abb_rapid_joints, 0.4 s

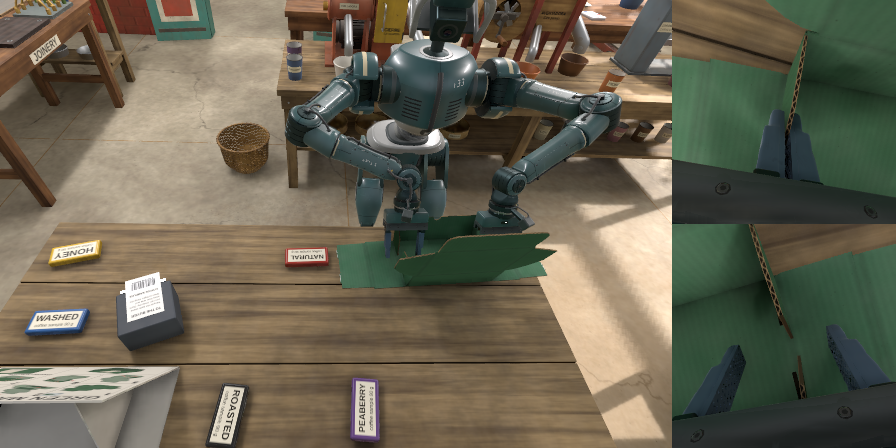R joints 94 34 -106 106 61 -68 79, 521 -108 46, 47 2 -88, 4 -100 0, 74. L joints 108 30 -120 100 -99 60 -104, 531 131 59, 35 2 -93, 6 -100 0, 2. Torso joints 314. Base. Camera 1143 -340 828, -68 5 -73, 2 100 5
T_ROB_R: MoveAbsJ [93.9,33.6,-105.9,106.4,61.0,-68.2,79.3], vmax, fine, tool0;
T_ROB_R: g_MoveTo 74.0;
T_ROB_L: MoveAbsJ [108.0,29.7,-120.3,99.8,-99.0,60.4,-103.6], vmax, fine, tool0;
T_ROB_L: g_MoveTo 2.2;
Set_torso [314.0];
Set_base [0.0,0.0,0.0];

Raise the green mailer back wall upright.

T_ROB_R: MoveAbsJ [93.6,33.5,-106.0,106.1,61.0,-67.7,78.3], vmax, fine, tool0;
T_ROB_L: MoveAbsJ [106.5,29.4,-120.7,99.0,-99.1,59.1,-104.5], vmax, fine, tool0;
T_ROB_L: g_MoveTo 0.0;
